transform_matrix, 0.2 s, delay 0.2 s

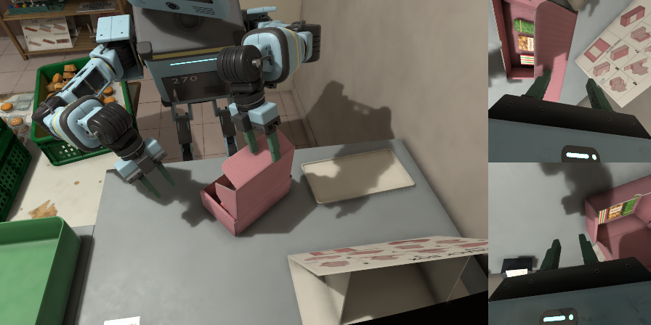R 623 -137 161, 28 36 -89, -52 84 17, 36. L 653 118 270, 32 19 -93, 80 48 37, 68. Base. Camera 1128 -11 808, -64 11 -76, 20 98 -2
right matrix: -0.809 -0.519 0.277 0.623 -0.415 0.837 0.356 -0.137 -0.417 0.173 -0.892 0.161; gripper: 0.036
left matrix: -0.515 0.795 0.319 0.653 0.857 0.480 0.187 0.118 -0.004 0.370 -0.929 0.270; gripper: 0.068
base: 0.000 0.000 0.000

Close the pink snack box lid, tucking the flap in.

left matrix: -0.517 0.820 0.246 0.632 0.856 0.495 0.148 0.105 -0.001 0.287 -0.958 0.219; gripper: 0.052
